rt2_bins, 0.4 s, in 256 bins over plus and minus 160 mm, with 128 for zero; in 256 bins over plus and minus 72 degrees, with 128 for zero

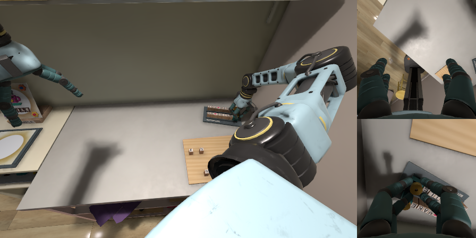R 228 -682 871, 0 0 -100, 46 89 0, 13, tips 19 -14 131, 19 15 131, -19 15 131, -19 -14 131. L 513 -31 1225, 0 0 -100, 0 -100 0, 112, tips 19 66 131, 19 -66 131, -19 -66 131, -19 66 131. Base. Camera 106 -61 1457, 44 -48 -76, -74 -68 0

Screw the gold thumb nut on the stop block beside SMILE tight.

0 128 128 128 128 128 207 232 128 130 128 128 126 128 128 126 128 128 130 128 128 128 128 128 128 128 0 128 128 128 128 128 128 128 128 128 128 128 128 128 128 128
